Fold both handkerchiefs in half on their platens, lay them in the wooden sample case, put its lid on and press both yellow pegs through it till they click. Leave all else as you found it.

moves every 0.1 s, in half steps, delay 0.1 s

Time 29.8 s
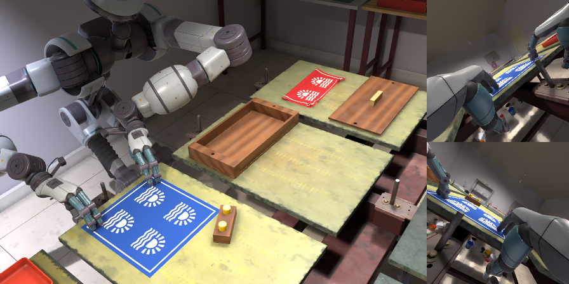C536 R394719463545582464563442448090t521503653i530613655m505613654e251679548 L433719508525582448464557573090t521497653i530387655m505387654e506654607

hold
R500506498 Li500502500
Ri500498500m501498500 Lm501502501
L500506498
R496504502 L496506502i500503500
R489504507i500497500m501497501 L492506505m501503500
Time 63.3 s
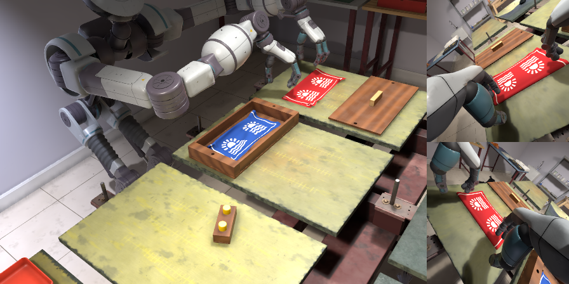C536 R551700620492600502597509476058t521519653i530597655m506598655e453663540 L587699664493600505423491563056t521480653i530404655m506403655e510668770

R502534498t500489500i500511500m500511500 L502532498t501511500i500489500m500489500
R502528498t500491500i500509500m500509500 L500528498t501510500i500490500m500490500
R502522498 L500524500
R502518498 L500520500
R500516500 L500516500t500501500
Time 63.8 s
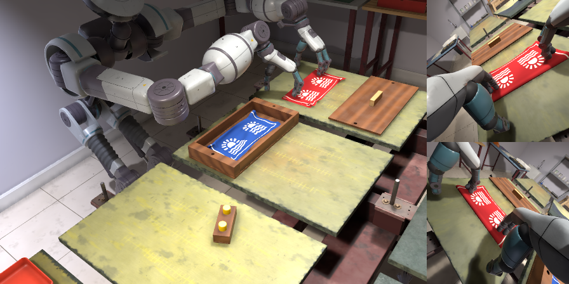C536 R552708619492600502597509476088t521504653i530613655m506613655e452668540 L588708663493600505423491563088t522496654i530387655m505388655e510668771

R494510506 L494510506
R485506513 L485508513
R472506524e500496498 L470506524
R459506535e500496498 L457506535
R451504542m500498500e502500502 L451506542m501503501
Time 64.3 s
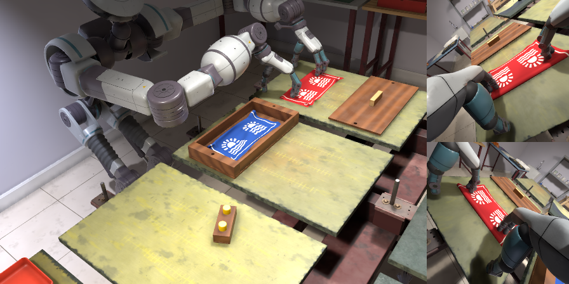C536 R549710621493600502597508476091t521503653i530613655m506615654e452669539 L585709665494600505423493563091t522497653i530387655m505385654e506667775

R450504544m500497501e502502504 L450506544
R451504542e504502506 L451506542
R451504540m500497501e506502506 L451506542m500504501e453478540
R451506540e507502511 L451506542
R453506542e507502511 L453506540
